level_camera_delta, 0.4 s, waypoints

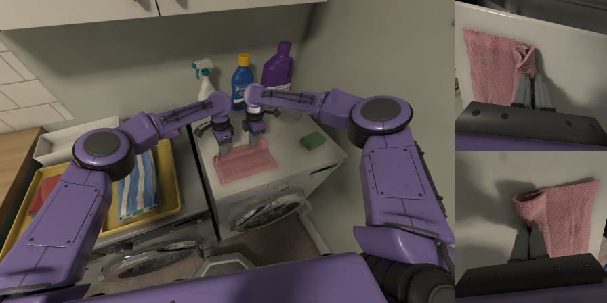R 110 533 463, 6 98 -17, 33 -18 -93, 7. L -18 534 416, 6 98 -17, -34 18 92, 9. Base. Head -8 52. Camera 565, 0 79 61, 100 0 0

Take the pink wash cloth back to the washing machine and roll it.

R512485471543499515501 L510485470543501516495 B500500500
